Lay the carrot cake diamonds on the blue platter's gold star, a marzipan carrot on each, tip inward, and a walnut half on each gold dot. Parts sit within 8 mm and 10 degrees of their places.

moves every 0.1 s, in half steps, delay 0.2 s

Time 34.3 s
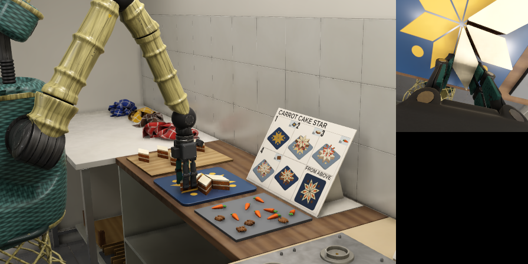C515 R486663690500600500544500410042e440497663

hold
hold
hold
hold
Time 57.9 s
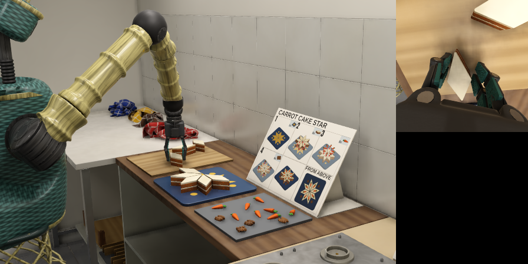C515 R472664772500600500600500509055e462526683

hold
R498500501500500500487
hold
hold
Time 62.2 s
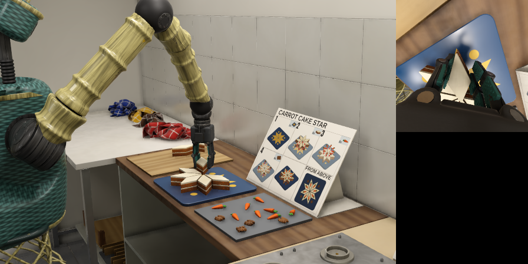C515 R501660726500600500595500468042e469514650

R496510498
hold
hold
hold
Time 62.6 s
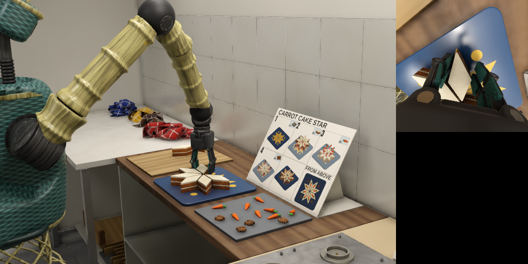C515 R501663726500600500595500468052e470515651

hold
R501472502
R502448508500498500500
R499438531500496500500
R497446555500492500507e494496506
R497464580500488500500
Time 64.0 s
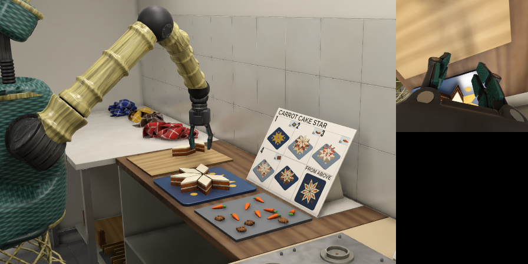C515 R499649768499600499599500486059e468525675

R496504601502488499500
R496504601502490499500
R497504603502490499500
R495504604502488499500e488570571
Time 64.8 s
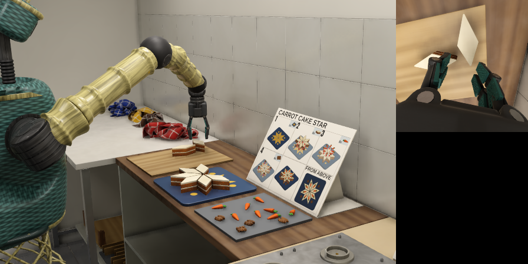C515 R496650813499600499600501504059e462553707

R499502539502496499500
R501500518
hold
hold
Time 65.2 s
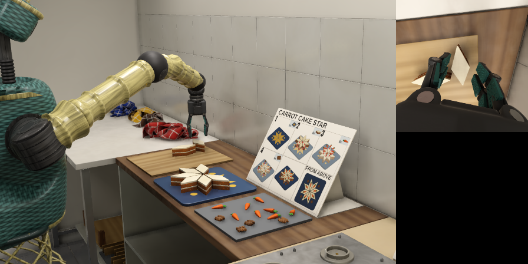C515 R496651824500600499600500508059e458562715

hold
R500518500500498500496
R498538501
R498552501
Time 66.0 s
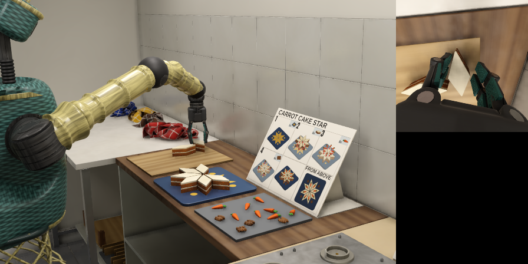C515 R496662825500600499600500509055e459568716

R500502500
hold
R500500500500500500487
hold
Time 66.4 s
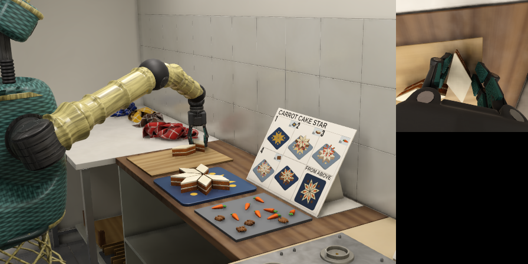C515 R496664825500600500600500509055e459568716

hold
hold
hold
hold
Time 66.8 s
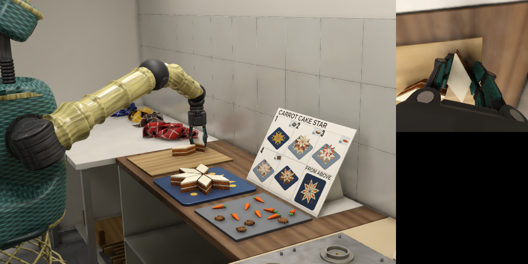C515 R496664825500600500600500509044e459568716

hold
hold
hold
hold
hold
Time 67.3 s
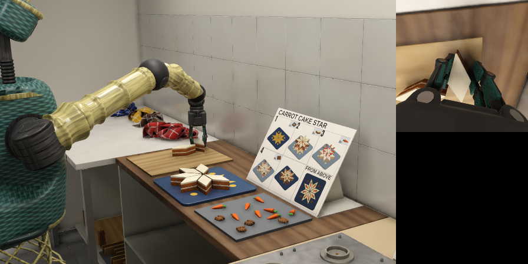C515 R496664825500600500600500509042e459568716

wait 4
R500488500
R500476500
R500462500
R500452496500502500500
R503442473500512500500
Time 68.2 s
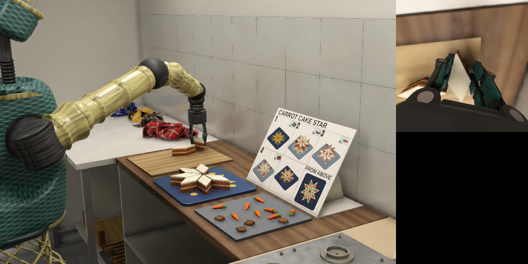C515 R496660825500600500600500509042e459566716

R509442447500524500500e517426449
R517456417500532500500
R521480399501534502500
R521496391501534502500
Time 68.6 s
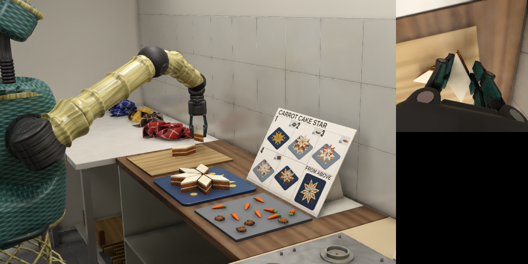C515 R498649814500600500600500494042e461551706

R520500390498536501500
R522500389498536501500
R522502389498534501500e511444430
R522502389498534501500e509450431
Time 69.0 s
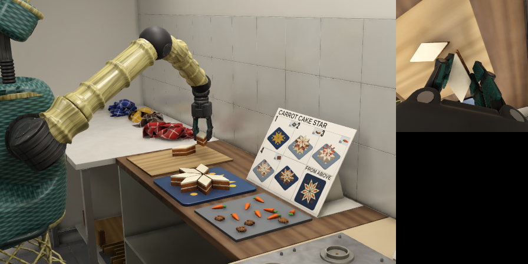C515 R503648790500600501595500467044e465535690

R522502389498536501497e504452434
R520502390498536501500e501454437
R521502391498534501500
R521500391498534501500
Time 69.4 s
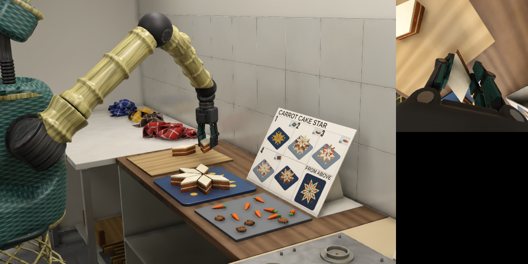C515 R508649766500600500583500443043e466524675

R521502391500534500500
R521502391500534500500
R521500391498534501500e496470445
R519500400498532501500e495474447
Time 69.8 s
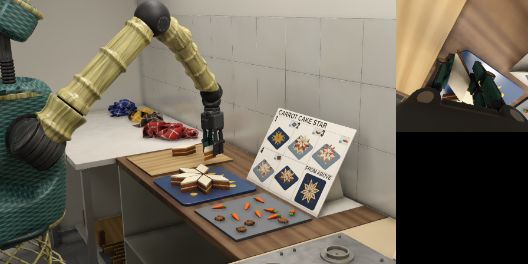C515 R513650742500600501565501424042e465515662

R517502412498528501500e496478456
R513500433497522499500e495486471
R508500457497514499500e496490481
R504500479e498496492
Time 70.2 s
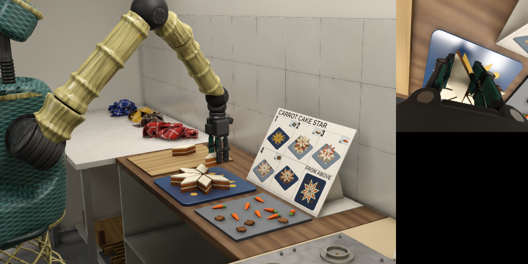C515 R517650723500600501547500412042e464510651

R501500495500502500500e498498501
Re499500503
hold
hold
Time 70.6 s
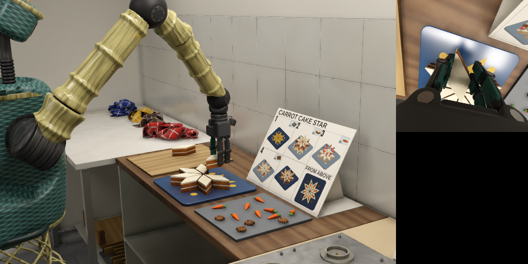C515 R517650720500600500545500411042e464510650

hold
R498516501
R496536500
R493548499
R492548498
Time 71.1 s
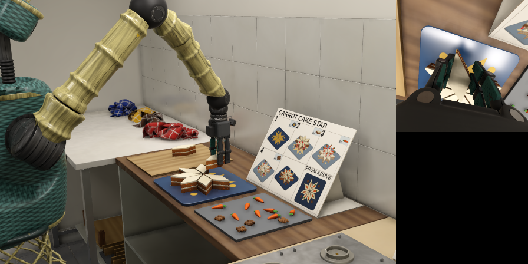C515 R517653720500600500545500411042e465511652

R494536497
R496522498500500500510
R497510499
hold
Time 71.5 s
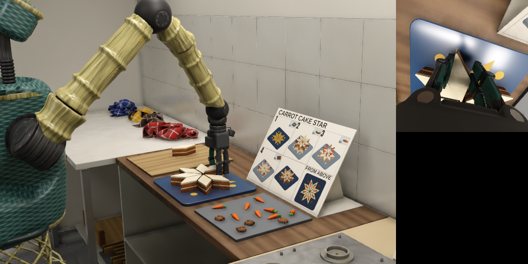C515 R516662719500600500545500411042e468515655

hold
hold
hold
R503472501
R501446506
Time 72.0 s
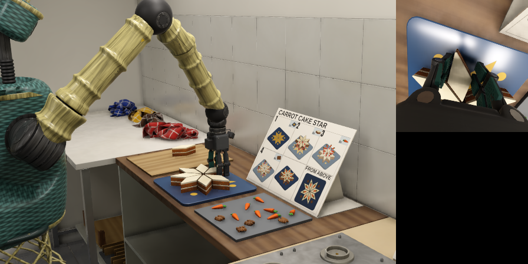C515 R516663719500600500545500411052e468515655

R493436527
R482446554498500501508e476484514
R474464579e478496538
R465482591500500500500e477504557
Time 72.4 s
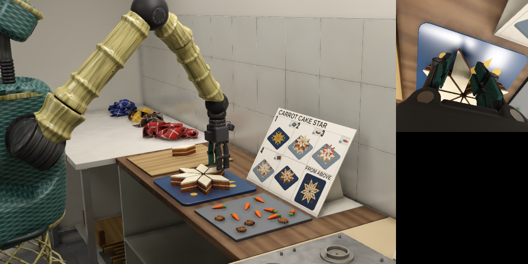C515 R515652723500600500545500410052e463510655

R460492599e478510566
R461496601e480516566
R462502600e481520568
R462504600e481524568
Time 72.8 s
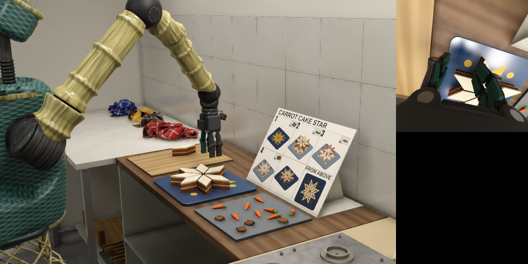C515 R507648743500600500545500411060e458512669

R463502601e480526566
R463502601e482530565
R465504600502502499500e482532565
R465506600
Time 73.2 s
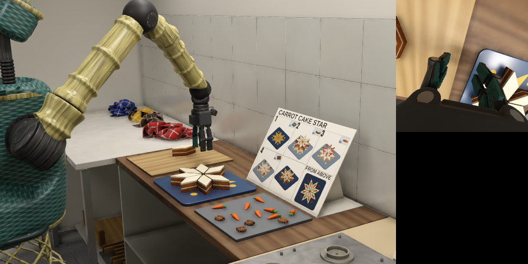C515 R499649765500600499545500411060e453518684

R465506600
R467502599
R467502592
R472504580e496542541
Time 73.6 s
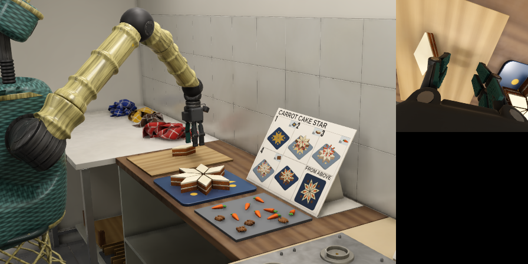C515 R491650788500600500544500410060e448526699

R480504558e513538523
R490502538e511526512
R495498519
hold
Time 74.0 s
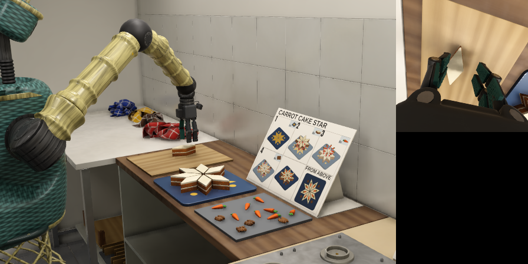C515 R485651803500600499544499410060e448534705

hold
hold
hold
hold
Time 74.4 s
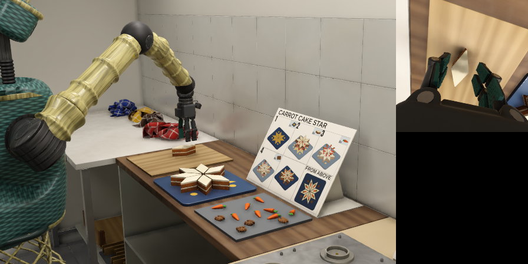C515 R485651805500600500544500410060e448534706

R499520498e517512497
R499540498e531528498
R502554499e525532504
R498552501
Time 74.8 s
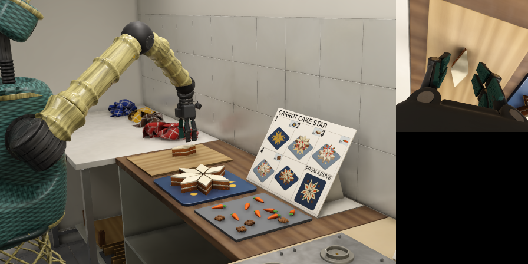C515 R484653804500600500544500410060e451537705

R496538500
R497524499
R502512499
hold
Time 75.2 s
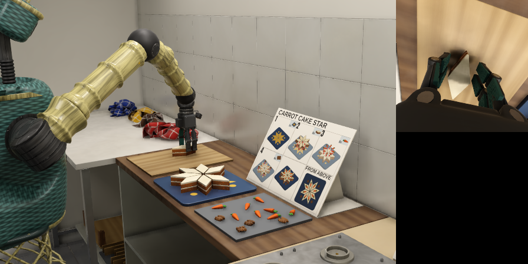C515 R484663805500600500544500410060e453542707

hold
R500498500500500500486
R500500500
hold
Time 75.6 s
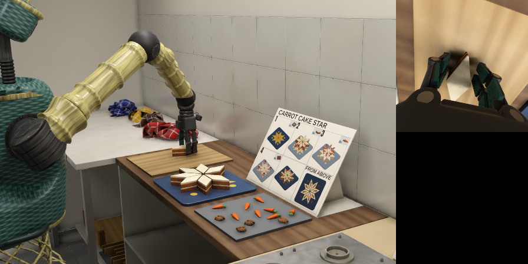C515 R484664804500600500544500410060e453542707

hold
hold
hold
hold
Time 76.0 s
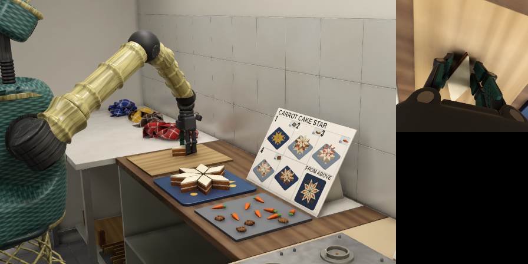C515 R485664804500600500544500410047e453542707

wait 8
R500488500
R500476500
R500460500
R500452496
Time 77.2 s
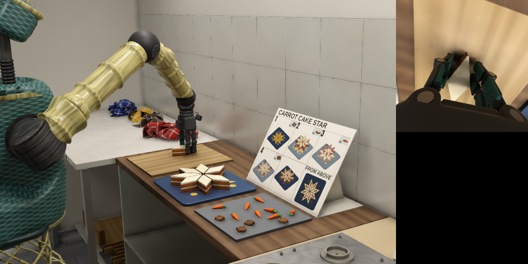C515 R485663805500600500544500410046e453541707

R508444474498504501500
R520444450498508501500
R533460424500510500500e517448437
R540480404500510500500
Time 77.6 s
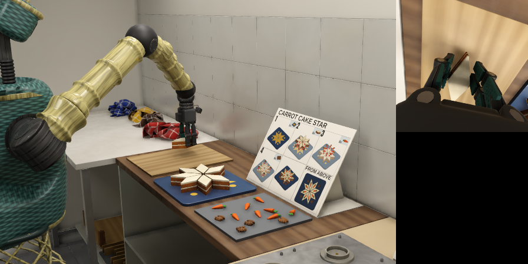C515 R486652801500600499542500409046e452532701

R543494397501512502500
R541500398500512500500
R541502398498510501500e522470434
R541502398498510501500e524474433
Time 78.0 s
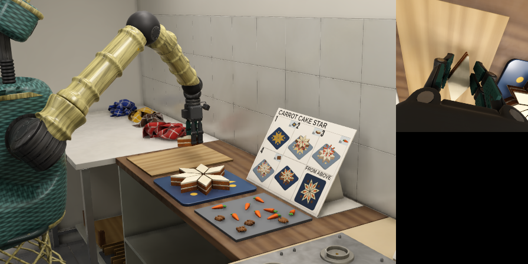C515 R495648780500600501534501406046e457522686

R543504397498512501500e521476435
R542502396498512501500e518476435
R540500397500512500500e516478436
R541502398500512500500e515480437
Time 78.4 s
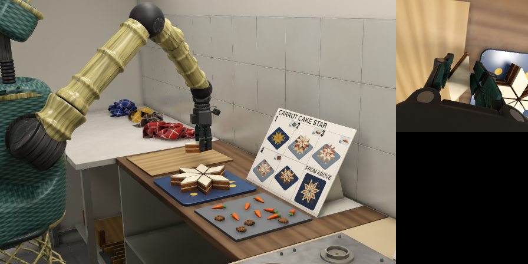C515 R504649758500600500526500403046e462517671

R543502397497510499500e515484437
R541502398497510499500
R541502398498512501500
R541502398498512501500
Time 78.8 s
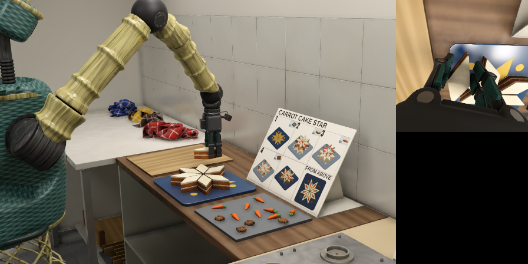C515 R514650735500600500518500402046e465513656

R538502405500510500500e514492439
R533500417499508498500e511494443
R524500438497506499500e508496461
R516502459498506501500e503500477
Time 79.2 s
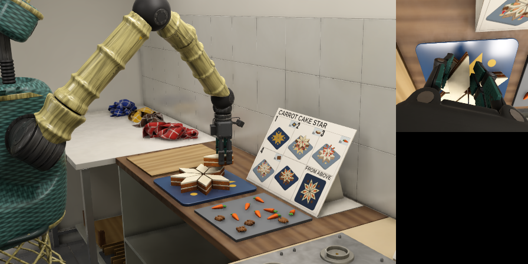C515 R523650714500600501510501401046e468511643

R508500482
hold
hold
hold
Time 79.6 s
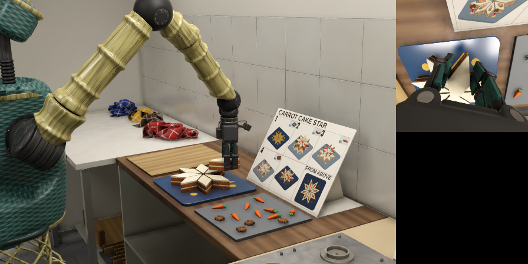C515 R526651706499600500507500400046e468511639

hold
hold
R498518501
R497536502
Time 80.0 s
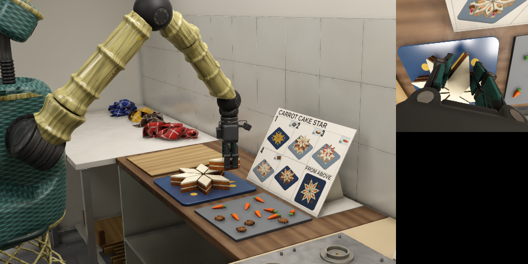C515 R526650706499600500507500400046e468511639

R497548502
R496546500
R493534499
R495522499501500497508
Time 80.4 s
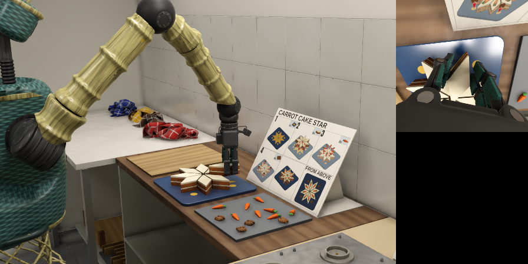C515 R526659707499600500507500400046e471515643

R498510501
R498502501500500500500
hold
R502500499
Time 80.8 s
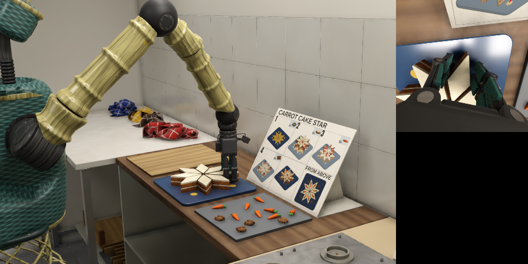C515 R525663707500600500507500400054e472516645

R514500501
R526500501
R519500501
hold
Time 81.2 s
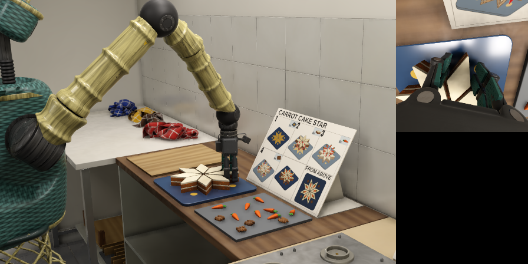C515 R527663707500600500507500400054e473517645

hold
R498498501500500500490
hold
hold
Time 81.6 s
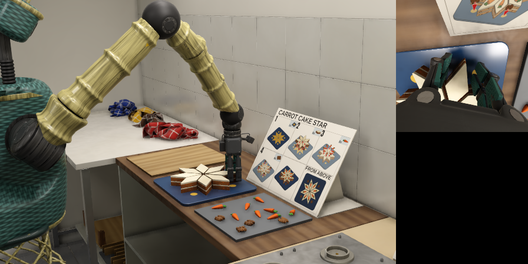C515 R528663707500600500507500400053e474518645

hold
hold
R491500500
R483500498
